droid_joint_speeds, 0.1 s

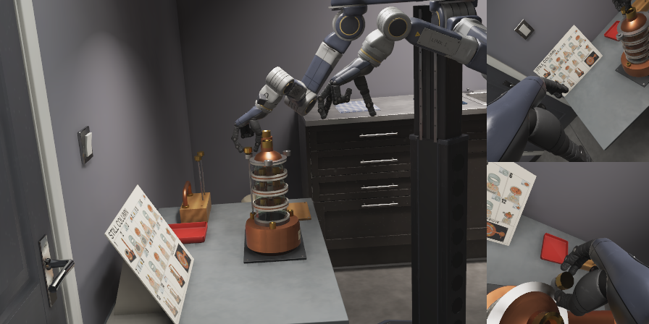R joints 39 37 -69 95 -3 -104 81, 504 -241 330, 0 0 -100, 58 -82 0, 32, tips 15 23 124, 24 70 125, 6 71 125, -10 41 65, -21 39 58. L joints 59 71 -67 92 85 -79 -23, 514 230 491, 0 0 -100, -64 77 0, 96, tips 15 12 123, 24 -106 124, 6 -106 125, -10 -41 66, -21 -39 60. Torso joints 809. Base. Camera 1533 1309 753, -53 -81 -24, -83 56 -8

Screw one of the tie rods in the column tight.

[1.11, -0.03, -0.57, 0.47, 0.67, 1.16, -1.74, 0.66, 0.000, 0.000, 0.000, 0.000, 0.000, 0.000, 0.000, 0.000, 0.000, 0.000, 0.000, 0.000, -0.005, 0.000, 0.009, 0.00, 0.01, 0.01, -0.01, 0.01, -0.01, 0.00, 0.00, 0.000, 0.000, 0.000, 0.000, 0.000, 0.000, 0.000, 0.000, 0.000, 0.000, 0.000, 0.000, 0.000, 0.000, 0.000, -0.006, 0.000, 0.000, 0.00]
